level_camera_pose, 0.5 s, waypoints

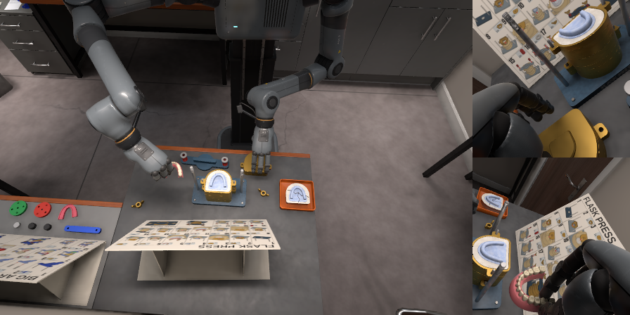R -214 693 356, 0 100 0, 80 0 -59, 0, tips 17 37 123, 24 57 125, 6 45 63, -14 43 56. L 77 863 503, 1 100 0, 6 0 100, 96, tips 17 11 122, 29 -103 125, 6 -105 125, -18 -105 121. Base. Camera 926, 0 86 50, 100 0 0
R447673339500600500580500441000t500500500i500500500m500500500r500500500 L519716376501600500506500600096t500500500i500500500m500500500r500500500 B500500500

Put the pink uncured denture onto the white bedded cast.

R473673343500600501581500441000t502507498i499493497m500500501 L519715376501600501507499600096t500501500i500498499
